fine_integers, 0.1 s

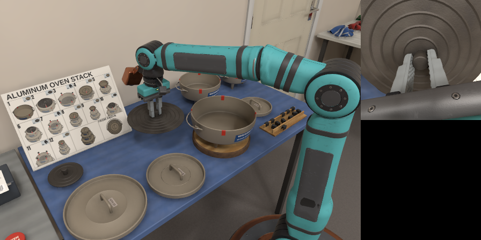R 641 -52 182, 0 0 -100, 42 91 0, 21. Camera 154 708 762, 37 -74 -57, -90 -44 -1
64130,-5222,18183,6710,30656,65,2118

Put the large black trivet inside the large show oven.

58267,-9975,20026,6720,30674,-9,0
